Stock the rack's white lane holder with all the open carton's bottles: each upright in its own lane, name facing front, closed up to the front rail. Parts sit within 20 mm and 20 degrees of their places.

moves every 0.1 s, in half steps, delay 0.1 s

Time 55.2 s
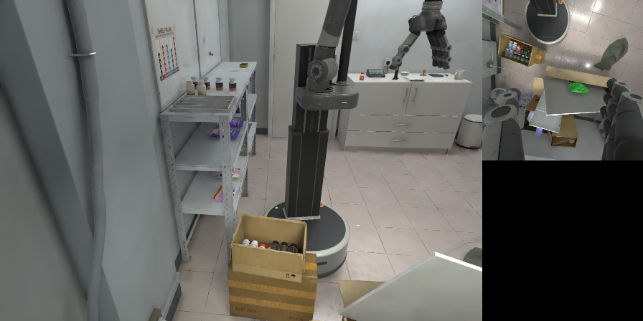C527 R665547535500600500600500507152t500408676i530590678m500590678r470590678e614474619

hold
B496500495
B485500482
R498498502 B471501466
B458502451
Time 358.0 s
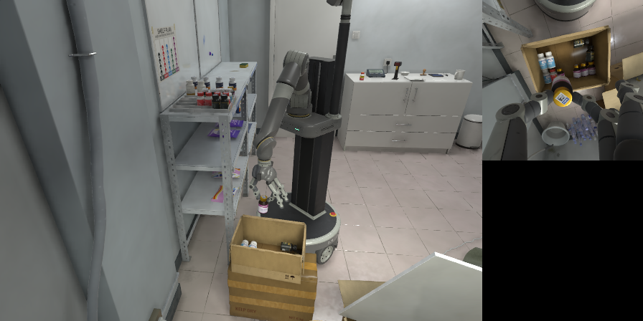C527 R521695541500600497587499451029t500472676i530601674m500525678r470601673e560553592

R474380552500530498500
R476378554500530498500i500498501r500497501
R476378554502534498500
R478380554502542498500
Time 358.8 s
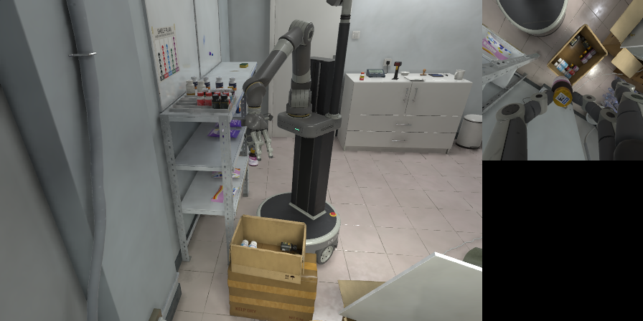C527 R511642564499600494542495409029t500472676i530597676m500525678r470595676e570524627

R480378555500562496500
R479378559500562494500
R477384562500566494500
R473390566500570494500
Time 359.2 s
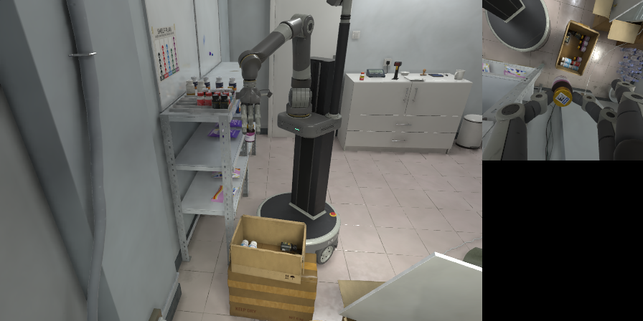C527 R506616577500600492496492400029t500472676i530597676m500525678r470595676e573518646

R470400572500570494500
R468410578500572494500
R468416580500572494500
R467420582501572492500
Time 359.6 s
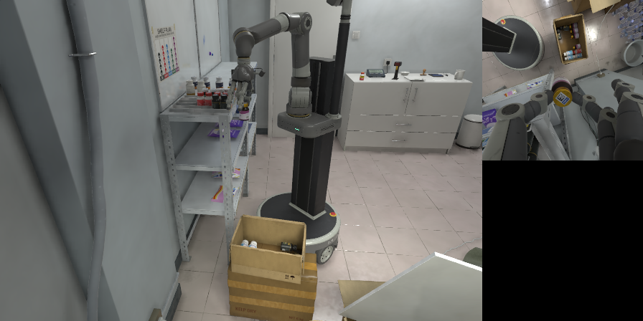C527 R501597590499600491451492413029t500472676i530597676m500525678r470595676e574516662

R466426580501572492500
R464432577500572494500
R464436575500572494500
R462440575501574492500
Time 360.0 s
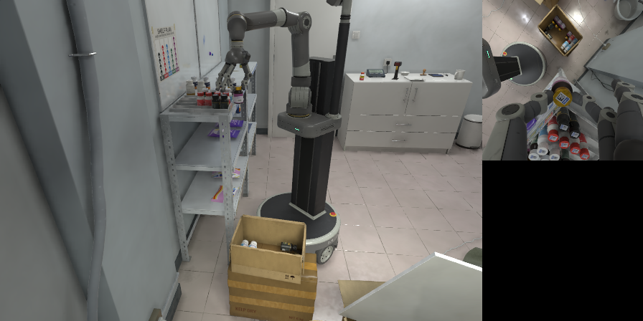C527 R492580610499600490410495457029t500472676i530597676m500525678r470595676e575516671

R462450575501574492500
R464462575501572492500
R465472582501572492500
R469482582499572492500
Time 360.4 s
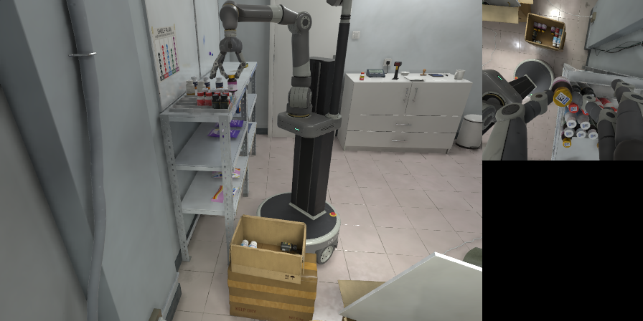C527 R485570627500599490401501512029t500472676i530597676m500525678r470595676e575516671

R473490584499570492500
R477492584500570494500
R479496583500570494500
R484498581499570492500
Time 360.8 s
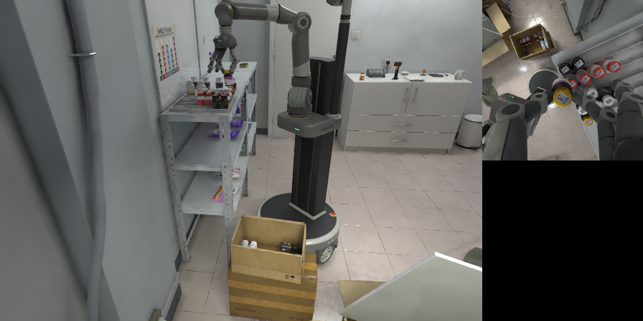C527 R479567645499599489422506562029t500472676i530597676m500525678r470595676e575516671

R486500579499570492500
R488498577501570492500
R488498577501570492500
R484500577499572492500
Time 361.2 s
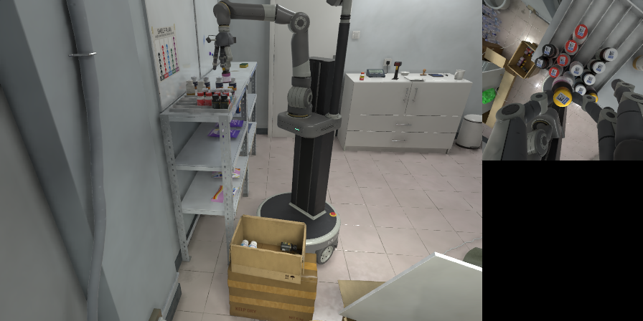C527 R476567663500599488466511593029t500472676i530597676m500525678r470595676e574516670

R482502575499570492500
R482502575501570492500e461506461
R484506571501570490500e454508454
R485510563499568492500e451510460
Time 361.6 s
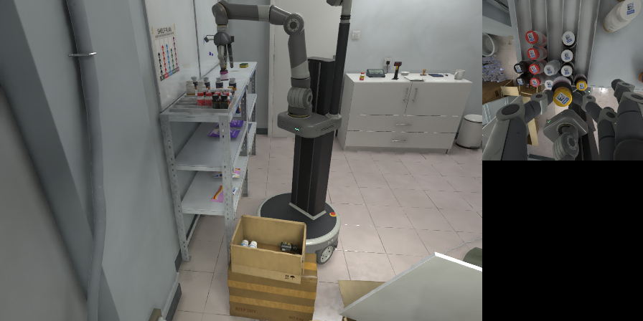C527 R472568678499599487514513598029t500472676i530597676m500525678r470595676e567517663

R485516561501568492500e452512468
R488518551501562492500
R491514535500548494500
R494510524500534496500
